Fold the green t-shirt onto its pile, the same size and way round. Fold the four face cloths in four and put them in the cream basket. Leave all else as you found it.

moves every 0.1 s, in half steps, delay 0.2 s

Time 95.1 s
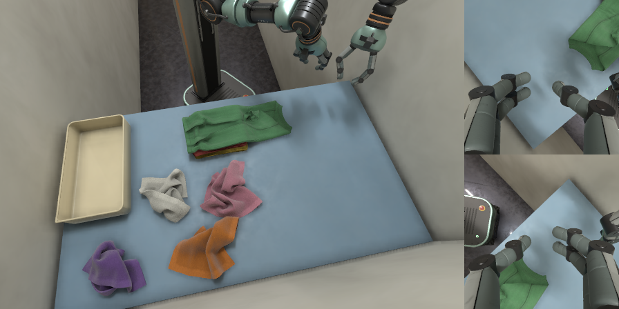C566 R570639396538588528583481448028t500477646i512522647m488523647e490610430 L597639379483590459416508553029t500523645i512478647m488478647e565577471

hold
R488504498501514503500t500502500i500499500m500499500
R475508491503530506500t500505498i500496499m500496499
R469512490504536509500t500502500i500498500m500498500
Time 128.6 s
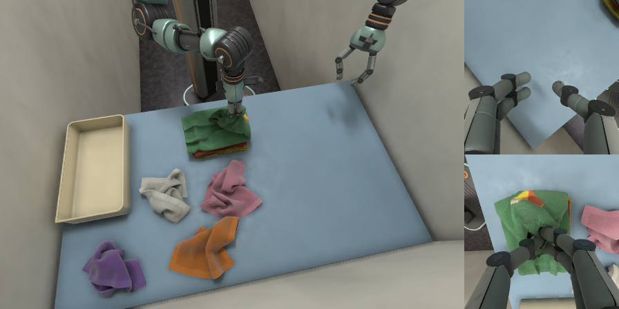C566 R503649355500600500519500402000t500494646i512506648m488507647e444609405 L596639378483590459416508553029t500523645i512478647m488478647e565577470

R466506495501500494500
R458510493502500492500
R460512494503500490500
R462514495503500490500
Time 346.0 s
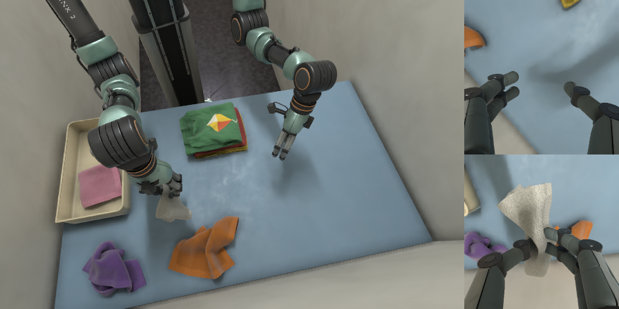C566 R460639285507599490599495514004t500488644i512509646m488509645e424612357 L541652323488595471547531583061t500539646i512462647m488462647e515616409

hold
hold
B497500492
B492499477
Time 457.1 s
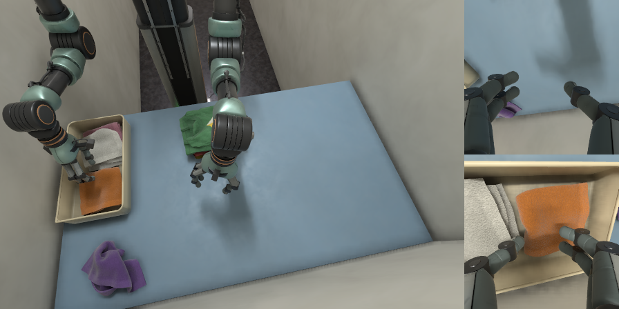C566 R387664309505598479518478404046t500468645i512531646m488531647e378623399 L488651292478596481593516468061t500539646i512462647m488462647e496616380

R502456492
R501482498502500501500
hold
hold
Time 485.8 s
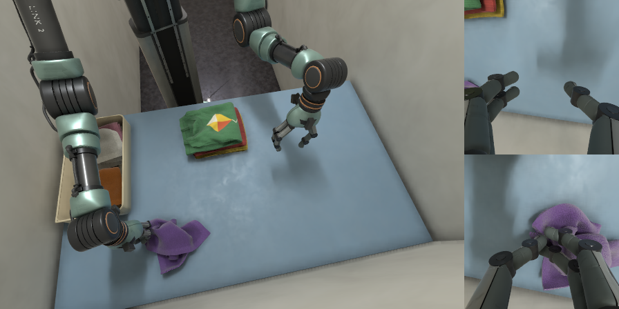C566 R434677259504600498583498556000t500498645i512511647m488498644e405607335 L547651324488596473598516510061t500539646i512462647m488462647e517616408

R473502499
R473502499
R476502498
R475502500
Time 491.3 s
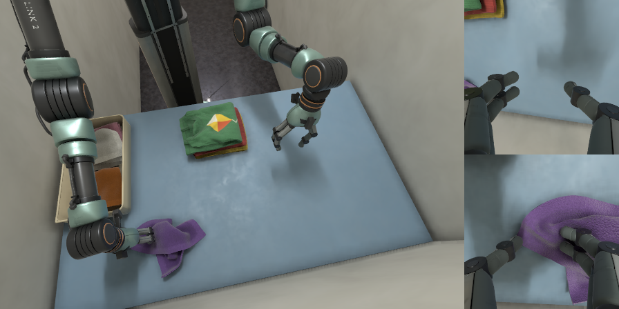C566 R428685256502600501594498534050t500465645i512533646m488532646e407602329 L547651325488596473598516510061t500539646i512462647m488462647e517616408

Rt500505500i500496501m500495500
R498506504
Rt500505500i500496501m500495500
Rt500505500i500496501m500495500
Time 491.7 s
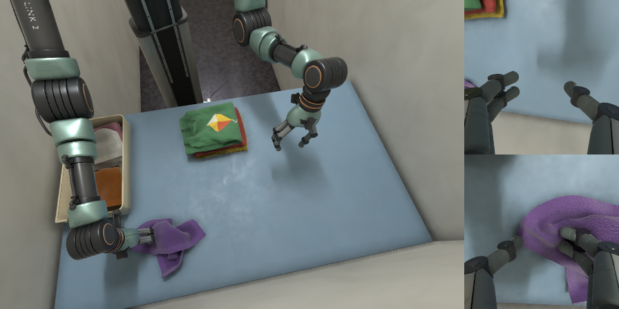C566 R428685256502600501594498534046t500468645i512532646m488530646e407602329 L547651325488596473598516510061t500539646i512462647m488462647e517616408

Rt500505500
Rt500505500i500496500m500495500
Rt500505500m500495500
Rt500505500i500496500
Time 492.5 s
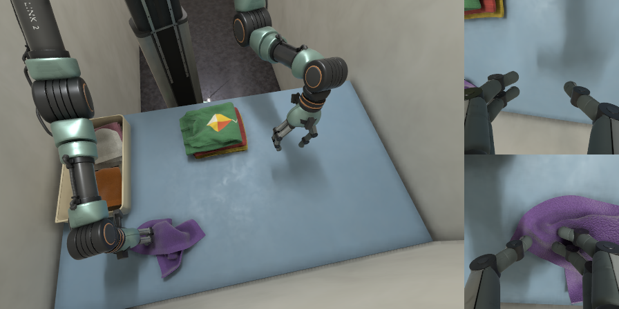C566 R429685256502600501594498534029t500479645i512530646m488521646e407602329 L547651325488596473598516510061t500539646i512462647m488462647e517616408

Rt500505500i500501501m500495500
Rt500505500m500495500
Rt500505500m500495500
Rt500505500m500495500
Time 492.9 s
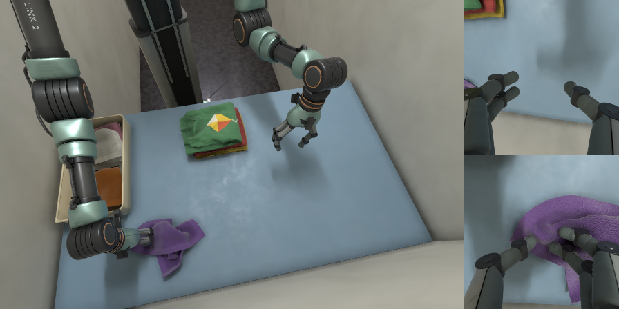C566 R429685256502600501594498534021t500485645i512531646m488516647e407602329 L547651325488596473598516510061t500539646i512462647m488462647e517616408

Rt500505500m500495500
Rt500505500m500494500
Rt500505500m500494500
Rt500505500m500494500
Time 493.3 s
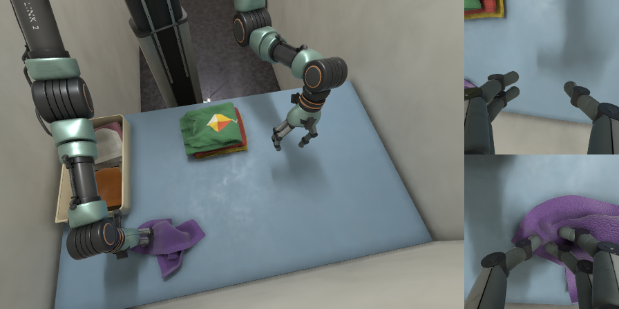C566 R428685256502600501594498534013t500491645i512531646m488511647e407602329 L547651325488596473598516510061t500539646i512462647m488462647e517616408

Rt500505500m500494500
Rm500494500
Rt500510494i500492499m500491495
Rt500521487i500482496m500482490
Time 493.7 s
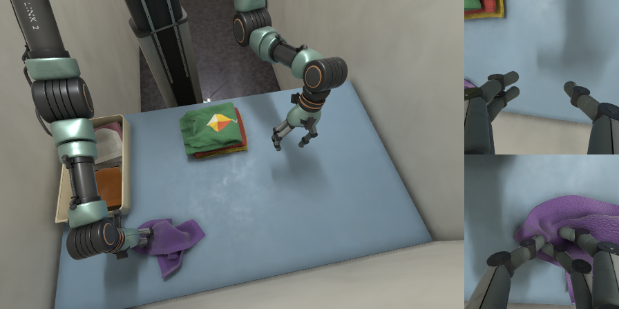C566 R428685256502600501594498534005t500496646i512531646m488505647e407602329 L547651325488596473598516510061t500539646i512462647m488462647e517616408

Rt500528480i500474493m500476485
Rt500525483
Rt500520486i500486497
Rm500480489
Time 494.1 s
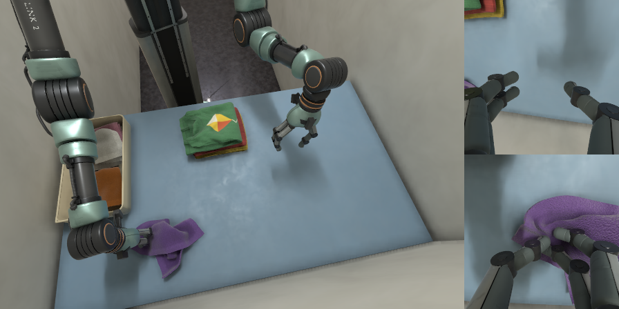C566 R429685256502600501594498534000t500505641i512519643m488502646e407602329 L547651325488596473598516510061t500539646i512462647m488462647e517616408

R500500504
R500502504t500515489i500490497
R500502504m500482490
Ri500490497
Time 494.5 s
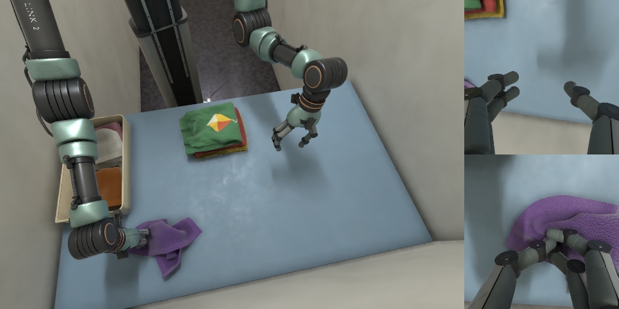C566 R428685256502600500594498534000t500510639i512514642m488496643e407602329 L547651325488596473598516510061t500539646i512462647m488462647e517616408

hold
hold
R500502504
hold
hold
Ri500490497
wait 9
R500490504
R500478504
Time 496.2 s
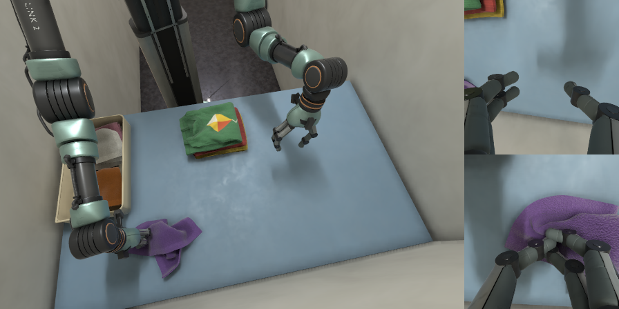C566 R429685256501600500594499534000t500510639i512513642m488494643e407602329 L547651325488596473598516510061t500539646i512462647m488462647e517616408

R500470504
R500470504
R498480504
hold
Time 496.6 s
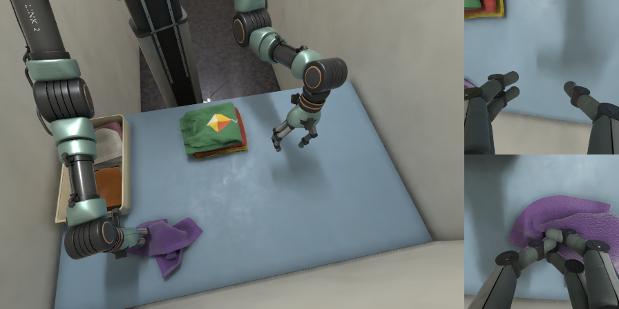C566 R429681256501600500594499534000t500510639i512513643m488494643e406604331 L547651324488596474598516510061t500539646i512462647m488462647e517616408

hold
R501496503
R501496503t500511490m500488491
Rt500508492i500492497m500490492
R497496501500502500500t500497497i500498499m500501497
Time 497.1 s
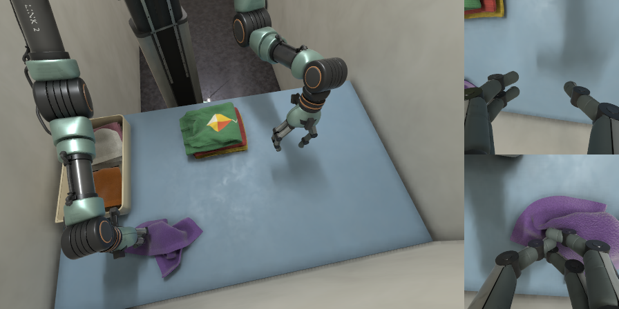C566 R429680257501600500594499534000t500510639i512513643m488494643e405604331 L547651324488596474598516510061t500539646i512462647m488462647e517616408

R496494500t500477504i500510503m500516503
R494492499499504502500t500464506i500519504m500531505
R494492499499504502500i500519504m500537506
R493492501500504500500t500471506
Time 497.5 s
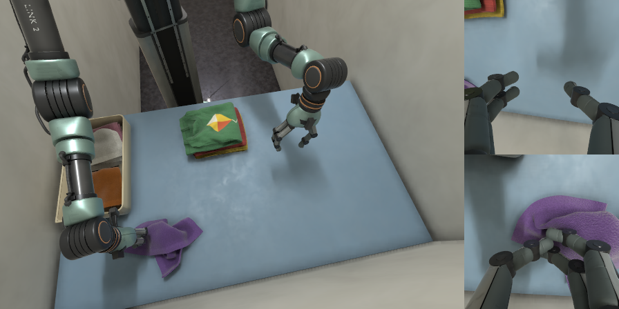C566 R428679256501600501594499533000t500504637i512516644m488495641e405604331 L547651324488596473598516510061t500539646i512462647m488462647e517616408

R496492500500504500500t500482502
R496494500500504500500i500502500
R496492500500504500500
R493492501500504500500
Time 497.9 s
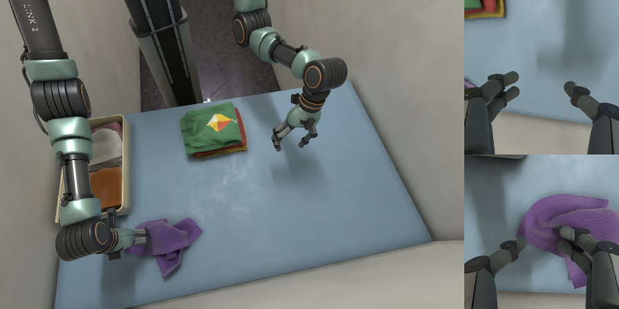C566 R427678256501600500595499530044t500470645i512532647m488531647e404604331 L547651324488596473598516510061t500539646i512462647m488462647e517616408

R493492501500506500500
R495494502
R496494500499504502500
R494494499499504502500t500501501
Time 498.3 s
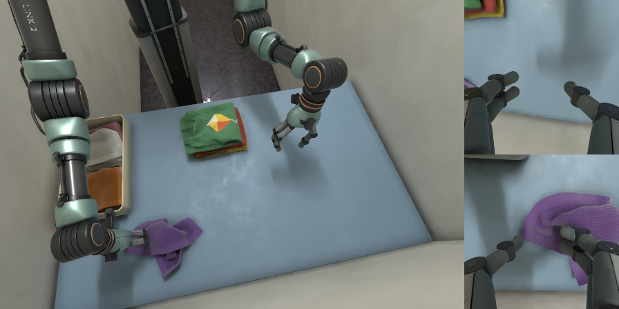C566 R426677255501600501596499527049t500466645i512533647m488532647e403604330 L547651324488596473598516510061t500539646i512462647m488462647e517616408

R494492499500504500500
R494492499500504500500
R496492500500504500500m500500499
R496492500500504500500
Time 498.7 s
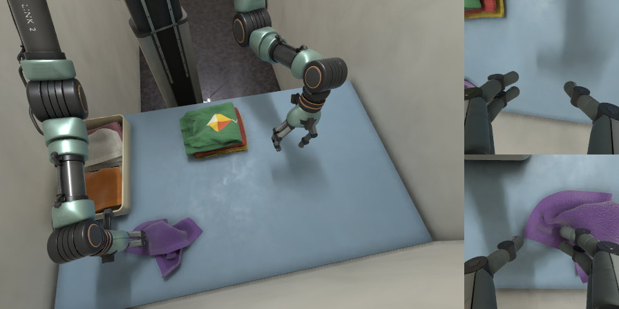C566 R424676254500600500597500524048t500467646i512533647m488532647e403603330 L547651324488596473598516510061t500539646i512462647m488462647e517616408

R495492502500504500500
hold
hold
hold
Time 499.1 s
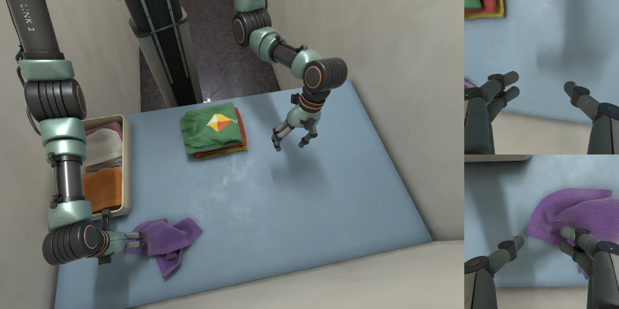C566 R423675254500600500598500521048t500467646i512533647m488532646e402603330 L547651324488596473598516510061t500539646i512462647m488462647e517616408

R506506497499494497500
R512514491500488496500
R512518491500486496500
R510518494500488496500
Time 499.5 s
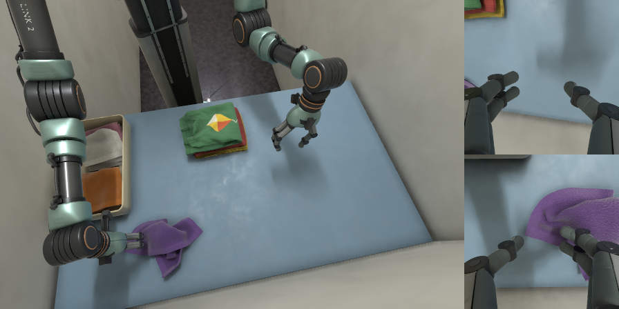C566 R424676253501600500597499524048t500467646i512533647m488532646e402603329 L546651324488596473598516510061t500539646i512462647m488462647e517616408

R504518500500492496500
R501516503
R498516504
R501516503
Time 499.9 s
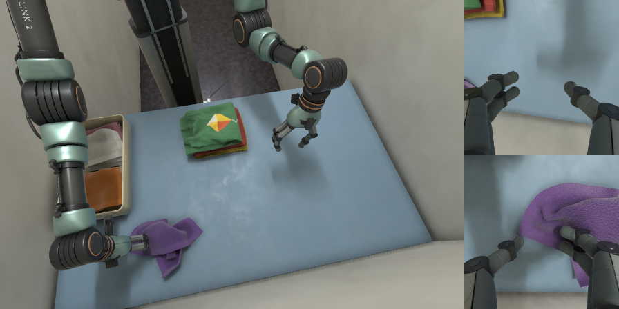C566 R426681252504600501595495531048t500467646i512533647m488532646e405599326 L547651324488596473598516510061t500539646i512462647m488462647e517616408

R501516503
R501514503
R501508503
Ri500499500
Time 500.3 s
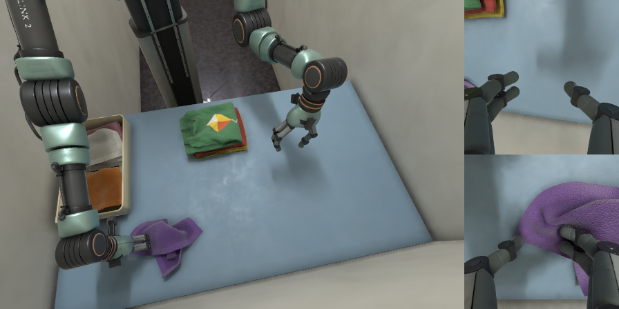C566 R426685252505600501595495531048t500467646i512533647m488532646e407597324 L547651324488596473598516510061t500539646i512462647m488462647e517616408

Rt500499500
hold
Rt500505500i500496500m500496501
R498502504501500503500i500495500
R498502504500500504500i500495500m500495500
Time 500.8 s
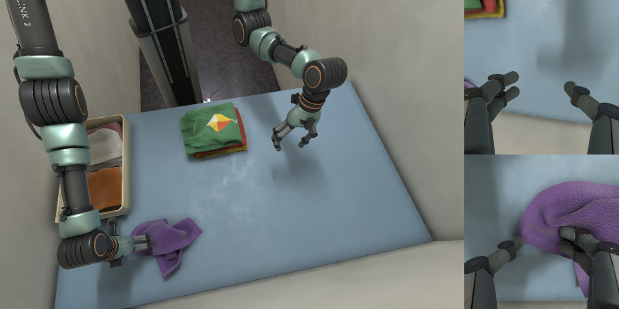C566 R426686252504600501595495531048t500467646i512532647m488532646e408596323 L547651325488596473598516510061t500539646i512462647m488462647e517616408

R499502506t500505500i500495500m500494500
Rt500506500i500495500m500494500
R497502505i500495500
Rt500506500i500495500m500494500
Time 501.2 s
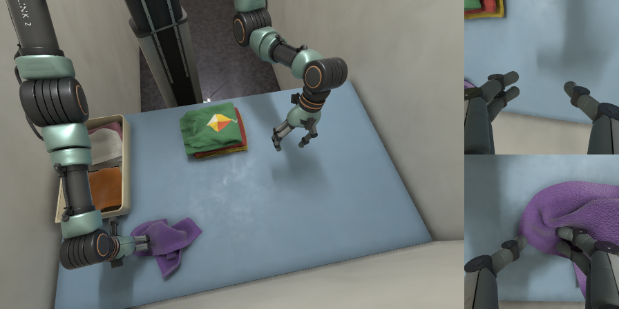C566 R426686252503600501595497531038t500473646i512529647m488527647e409596323 L547651325488596473598516510061t500539646i512462647m488462647e517616408

R497502505t500506500i500495500m500494500
Rt500506500i500495500m500494500
R497502505t500506500i500495500m500494500
R497502505t500506500i500495500m500494500
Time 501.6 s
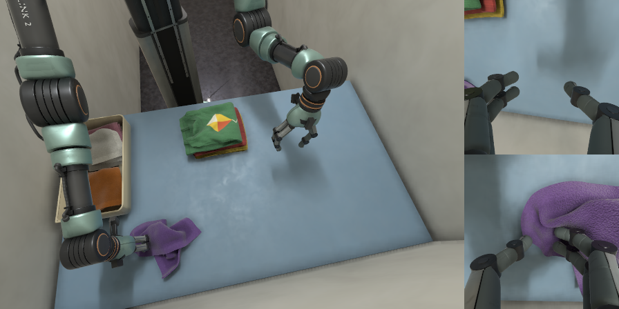C566 R427686252503600501595497531027t500479646i512525647m488522647e409596323 L547651325488596473598516510061t500539646i512462647m488462647e517616408

R499502506t500506500i500495500m500494500
Rt500506499i500495500m500494499
Rt500506499i500495500m500493499
R497502505t500506499i500495500
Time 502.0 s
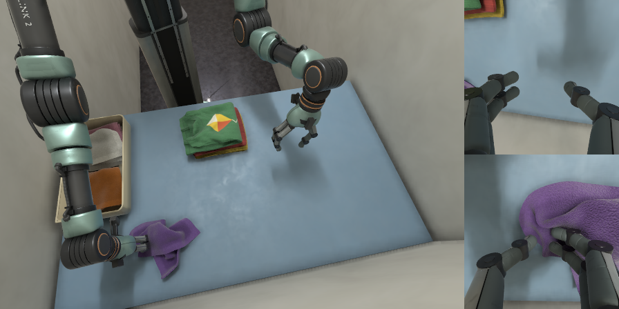C566 R427685252503600501595497531016t500486646i512520646m488517647e409596323 L547651325488596473598516510061t500539646i512462647m488462647e517616408

Rt500505500i500496500m500494500
R497502505t500504500i500496500m500495500
Rt500504500i500496500m500495500
Rt500505500i500496501m500494500
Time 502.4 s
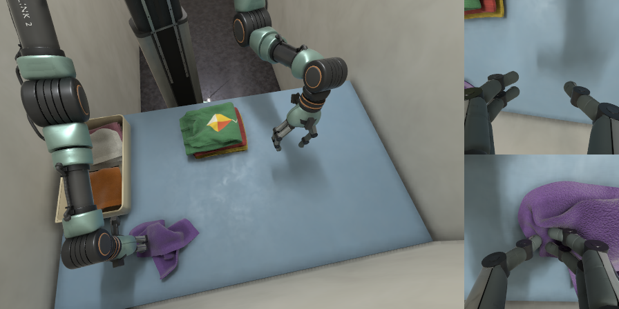C566 R427686252503600501595497531005t500491645i512516646m488512647e409596323 L547651325488596473598516510061t500539646i512462647m488462647e517616408

Rt500505500i500496501m500494500
Rt500506500i500495500m500493499
Rt500502499i500494499m500497498
Ri500494499m500497498
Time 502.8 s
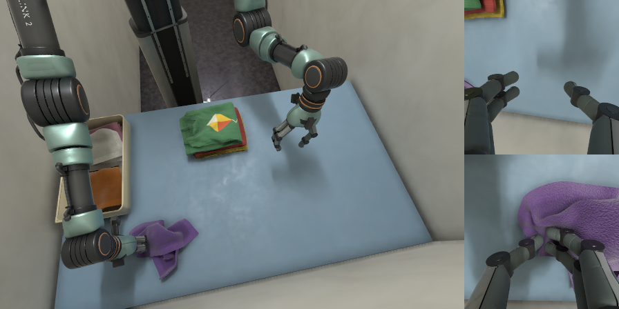C566 R427685252503600501595497531000t500494647i512513647m488510648e409596323 L547651325488596473598516510061t500539646i512462647m488462647e517616408

Ri500494499
Ri500495500
Rt500502499i500499500
Rt500513494i500491496m500489495
R495502504t500523486i500483491m500480490
R495490504t500530480i500477488m500474486
R497478505
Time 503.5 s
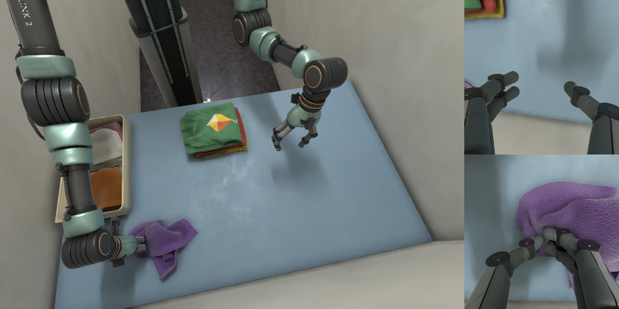C566 R427685252503600501595497531000t500494646i512509647m488509647e409596323 L547651325488596473598516510061t500539646i512462647m488462647e517616408

R497472505i500486492
R497474505498500499500t500524483
R498476504499498490500
R498480504500496479500
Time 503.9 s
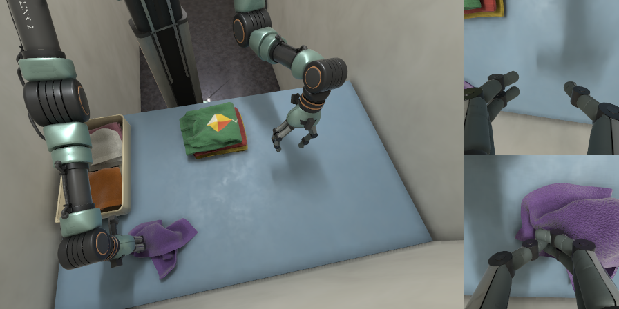C566 R427682252503600501595497531000t500499644i512500643m488509647e407599325 L547651324488596474598516510061t500539646i512462647m488462647e517616408

R494484503500496475500
R492486502500496475500
R491486504500496475500
R491488504500496475500t500524483
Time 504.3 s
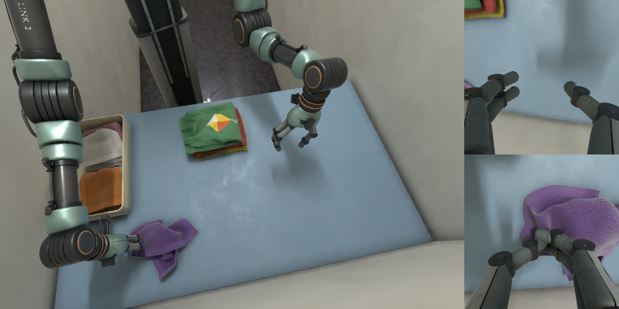C566 R426679252514599501593486533000t500499644i512500643m488509647e401601327 L547651324488596473598516510061t500539646i512462647m488462647e517616408

R490492506500496475500
R490494506501496478500
R494496503501496485500
hold
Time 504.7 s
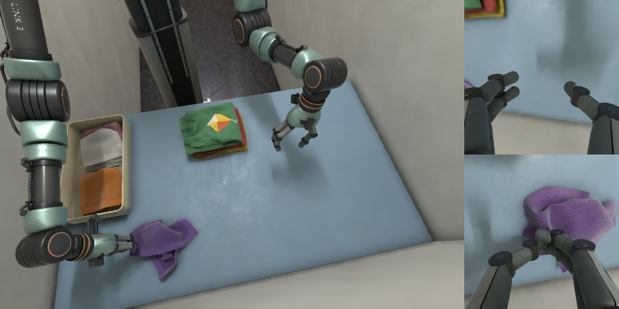C566 R425677253532595502588470536000t500500643i512500643m488509647e394601328 L547651324488596473598516510061t500539646i512462647m488462647e517616408

hold
hold
hold
hold
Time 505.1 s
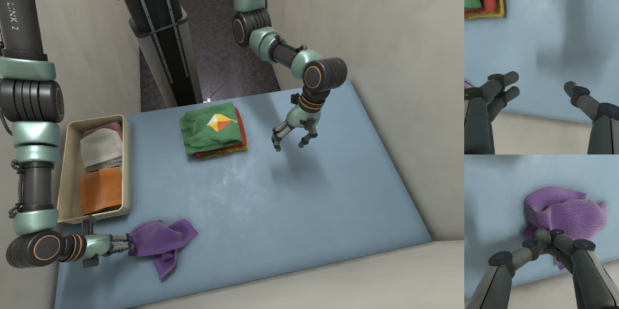C566 R424677253538592503585463537000t500500643i512500643m488509647e392600327 L546651324488596474598516510061t500539646i512462647m488462647e517616408

R502498505
R506498506 B500499498
R513496505 B501499496
R519496506498498499500 B502498494
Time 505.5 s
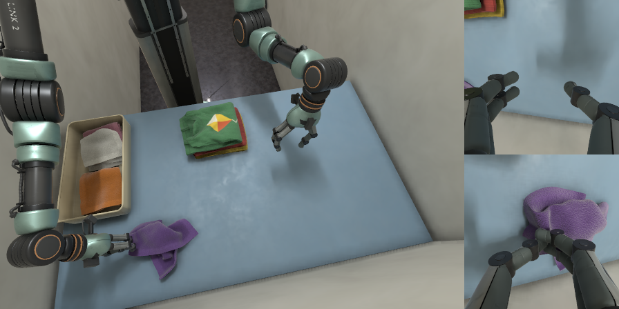C566 R424677253538592503585464537000t500500643i512500643m488509647e392600327 L546651324488596473598516510061t500539646i512462647m488462647e517616408

R524498506500496500500 B502497492
R530498507500494500500 B503496490
R535496508500494500500 B503496488
R540498510500494500500 B504495486
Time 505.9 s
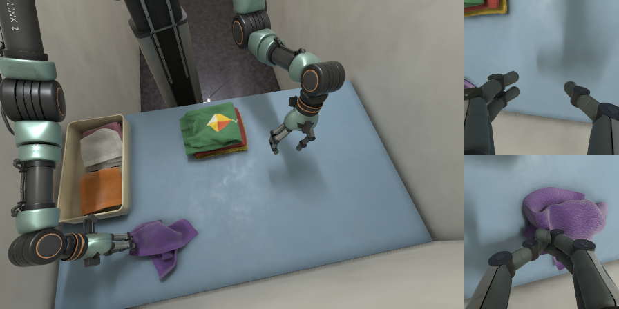C566 R425676253538592503585464537000t500500643i512500643m488509647e392601328 L544651321487596474598516508061t500539646i512462647m488462647e516616406

R543498512500494500500 B504495484
R550498513500494500500 B505494482
R552498513500492500500 B505494481
R557496513500492500500 B505493480
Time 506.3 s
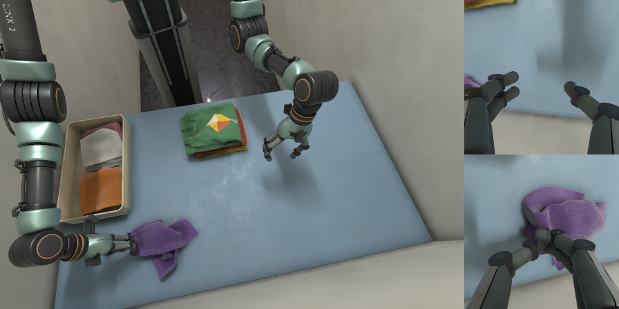C566 R425677253538592503585464538000t500500643i512500643m488509647e391601328 L538651315486596474599516504061t500539646i512462647m488462647e514616401

R560496515500492500500 B506493479
R560496515498490499500 B506492478
R567496516498490499500 B506492477
R567498516500490500500 B506492476
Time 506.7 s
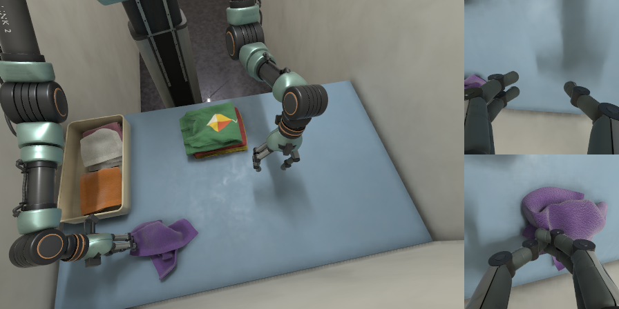C566 R426676253538592503585464537000t500500643i512500643m488509647e391602328 L530651306484596475599516498061t500539646i512462647m488462647e511616393

R567498516500490500500 B507492476
R570498518500490500500 B507491475
R571498516500490500500 B507491476
R568498517500490500500 B506492475
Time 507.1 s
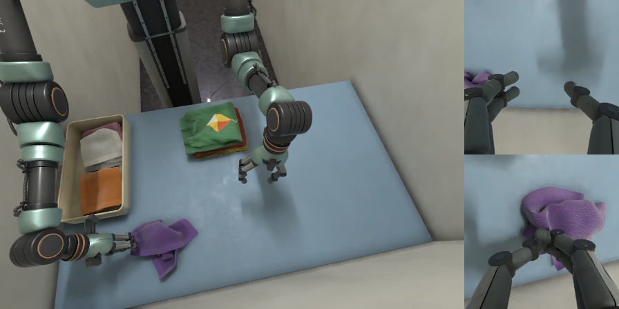C566 R426676253538592503585464538000t500500643i512500643m488509647e391603328 L519651296483596476598516491061t500539646i512462647m488462647e507616385

R567496516500490500500 B506492476
R564496517500490500500 B506492477
R564496517500490500500 B506492478
R562498516500492500500 B506493478
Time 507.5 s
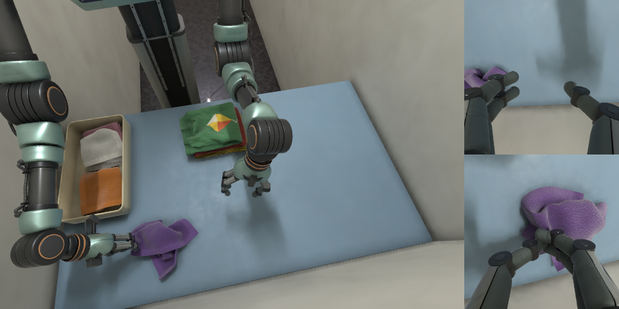C566 R426676253538592503585464538000t500500643i512500643m488509647e390602328 L507651287481596478597516484061t500539646i512462647m488462647e501616376

R560498515500492500500 B506493478
R554496514500492500500 B506493480
R552496513498492499500 B505493481
R546498512498494499500 B504494483
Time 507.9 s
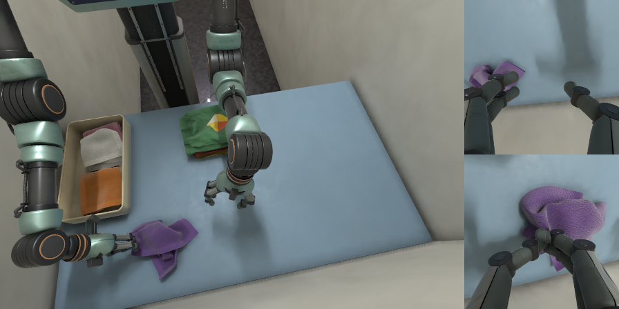C566 R426677253538592503585464538000t500500643i512500643m488509647e390601327 L497651280480596479596516478061t500539646i512462647m488462647e496616369

R543498512500494500500 B504495484
R537496511500494500500 B504496486
R535496510500494500500 B503496488
R527498508 B502497491
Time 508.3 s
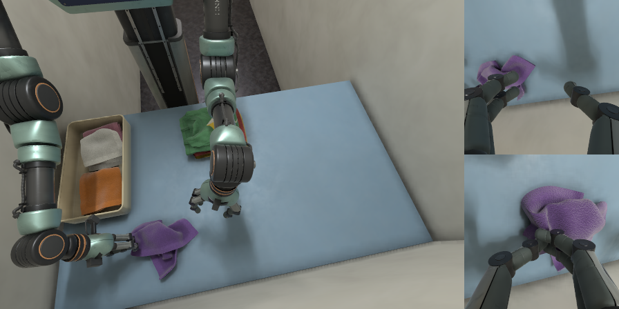C566 R426677253538592503585464538000t500500643i512500643m488509647e389599326 L488651274479596480595516473061t500539646i512462647m488462647e492616363

R521496507500498500500 B502497492
R514496508500498500500 B502498494
R508496507 B501499496
R504498505
